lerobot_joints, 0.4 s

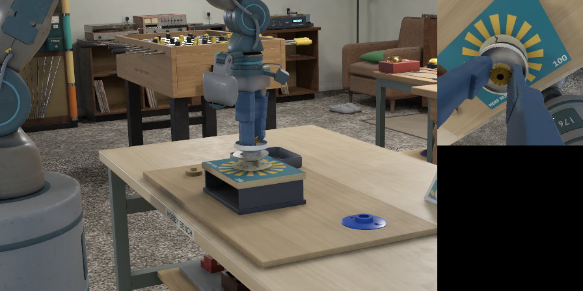R joints 2 23 111 0 46 -129, 521 -19 142, -1 0 -100, -81 -59 1, 24. Torso joints 145. Camera -70 -1352 460, 36 91 -22, 93 -37 -4
{"j1.pos": 2.3, "j2.pos": 23.4, "j3.pos": 111.4, "j4.pos": 0.2, "j5.pos": 45.7, "j6.pos": -128.6, "grip.pos": 27, "t1.pos": 144.9}

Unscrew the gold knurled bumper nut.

{"j1.pos": 2.5, "j2.pos": 24.0, "j3.pos": 110.3, "j4.pos": -0.3, "j5.pos": 46.2, "j6.pos": -158.6, "grip.pos": 0, "t1.pos": 144.9}
